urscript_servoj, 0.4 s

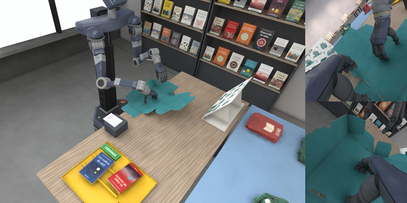R joints 26 47 -52 66 69 -81 -67, 529 -86 17, 1 1 -100, 6 100 1, 73, tips 15 3 125, 21 91 125, 4 90 125, -12 91 122, -27 93 108. L joints 2 14 -14 115 12 -77 -12, 494 86 116, 25 -6 -97, -86 44 -25, 73, tips 15 -3 124, 21 -90 125, 4 -91 125, -12 -92 122, -28 -93 108. Torso joints 563. Base. Camera 1273 -1070 1088, -44 61 -66, 77 63 7
servoj([0.4567, 0.8145, -0.9086, 1.1544, 1.2096, -1.4214, -1.1626]) # right
rq_move(61) # right
set_thumb([0.015, 0.003, 0.125]) # right
set_index([0.021, 0.091, 0.125]) # right
set_middle([0.004, 0.090, 0.125]) # right
set_ring([-0.012, 0.091, 0.122]) # right
set_little([-0.027, 0.093, 0.108]) # right
servoj([0.0338, 0.2449, -0.2410, 2.0024, 0.2051, -1.3477, -0.2134]) # left
rq_move(61) # left
set_thumb([0.015, -0.003, 0.124]) # left
set_index([0.021, -0.090, 0.125]) # left
set_middle([0.004, -0.091, 0.125]) # left
set_ring([-0.012, -0.092, 0.122]) # left
set_little([-0.028, -0.093, 0.108]) # left
set_torso([0.563])
set_base([0.000, 0.000, 0.0000])

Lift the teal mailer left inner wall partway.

servoj([0.4541, 0.8072, -0.9147, 1.1364, 1.2010, -1.4141, -1.1693]) # right
rq_move(102) # right
set_thumb([0.017, 0.009, 0.125]) # right
set_middle([0.005, 0.085, 0.126]) # right
set_ring([-0.012, 0.092, 0.122]) # right
servoj([0.2473, -0.1045, -0.0611, 2.0461, 0.7736, -0.9979, -0.8051]) # left
set_little([-0.028, -0.094, 0.108]) # left
set_base([0.000, 0.000, -0.0001])
